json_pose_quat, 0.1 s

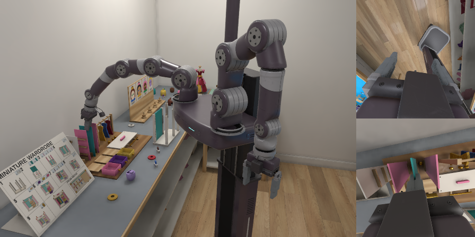R 495 -601 198, 21 -18 -96, -64 -77 0, 3. L 45 374 289, 0 0 -100, 33 -94 0, 94. Base. Camera 616 983 867, -38 -85 -38, -91 41 -1
{"right": {"position": [0.495, -0.601, 0.198], "rotation": [0.049, 0.932, -0.335, 0.132], "gripper": 0.003}, "left": {"position": [0.045, 0.374, 0.289], "rotation": [0.002, 0.986, 0.169, 0.000], "gripper": 0.094}, "base": [0.000, 0.000, 0.000]}

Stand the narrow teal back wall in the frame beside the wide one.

{"right": {"position": [0.495, -0.602, 0.205], "rotation": [0.050, 0.932, -0.335, 0.133], "gripper": 0.000}}
